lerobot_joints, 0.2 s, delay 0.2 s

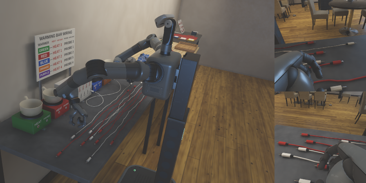R joints 80 77 -114 84 -81 90 40, 399 -453 48, 2 -51 -86, -98 17 -12, 9, tips 17 28 107, 26 64 109, 6 43 74, -13 40 66. L joints 82 71 -116 86 -77 90 47, 405 396 48, 1 51 -86, 98 18 12, 8, tips 17 -29 107, 26 -64 109, 6 -44 75, -13 -40 66. Torso joints 699. Base. Camera -207 1378 827, 25 -88 -41, -93 -33 13
{"right_j1.pos": 79.8, "right_j2.pos": 76.7, "right_j3.pos": -114.4, "right_j4.pos": 84.4, "right_j5.pos": -81.3, "right_j6.pos": 90.1, "right_j7.pos": 39.8, "right_grip.pos": 9, "right_thumb_x.pos": 17.3, "right_thumb_y.pos": 28.5, "right_thumb_z.pos": 107.2, "right_index_x.pos": 25.5, "right_index_y.pos": 64.4, "right_index_z.pos": 109.1, "right_middle_x.pos": 5.6, "right_middle_y.pos": 43.3, "right_middle_z.pos": 74.4, "right_ring_x.pos": -13.1, "right_ring_y.pos": 40.2, "right_ring_z.pos": 66.3, "left_j1.pos": 82.4, "left_j2.pos": 70.7, "left_j3.pos": -115.7, "left_j4.pos": 86.3, "left_j5.pos": -77.1, "left_j6.pos": 90.3, "left_j7.pos": 46.8, "left_grip.pos": 9, "left_thumb_x.pos": 16.8, "left_thumb_y.pos": -28.9, "left_thumb_z.pos": 107.2, "left_index_x.pos": 25.5, "left_index_y.pos": -63.8, "left_index_z.pos": 108.6, "left_middle_x.pos": 5.6, "left_middle_y.pos": -43.8, "left_middle_z.pos": 74.8, "left_ring_x.pos": -13.1, "left_ring_y.pos": -40.2, "left_ring_z.pos": 66.2, "t1.pos": 698.8, "forward.pos": 0.0, "left.pos": 0.0, "turn_left.pos": 0.0}

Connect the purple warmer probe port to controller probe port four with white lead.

{"right_j1.pos": 77.2, "right_j2.pos": 75.6, "right_j3.pos": -114.6, "right_j4.pos": 80.4, "right_j5.pos": -81.3, "right_j6.pos": 88.1, "right_j7.pos": 37.4, "right_grip.pos": 9, "right_thumb_x.pos": 16.6, "right_thumb_y.pos": 29.1, "right_thumb_z.pos": 107.4, "right_index_x.pos": 25.2, "right_index_y.pos": 63.9, "right_index_z.pos": 109.0, "right_middle_x.pos": 5.6, "right_middle_y.pos": 43.8, "right_middle_z.pos": 74.1, "right_ring_x.pos": -13.4, "right_ring_y.pos": 40.8, "right_ring_z.pos": 65.8, "left_j1.pos": 80.1, "left_j2.pos": 70.6, "left_j3.pos": -116.2, "left_j4.pos": 83.9, "left_j5.pos": -78.1, "left_j6.pos": 88.3, "left_j7.pos": 44.6, "left_grip.pos": 9, "left_thumb_x.pos": 16.5, "left_thumb_y.pos": -28.9, "left_thumb_z.pos": 107.4, "left_index_x.pos": 25.5, "left_index_y.pos": -63.9, "left_index_z.pos": 108.5, "left_middle_x.pos": 5.6, "left_middle_y.pos": -43.8, "left_middle_z.pos": 74.3, "left_ring_x.pos": -13.3, "left_ring_y.pos": -40.4, "left_ring_z.pos": 65.6, "t1.pos": 698.7, "forward.pos": 0.1, "left.pos": 0.0, "turn_left.pos": 0.0}
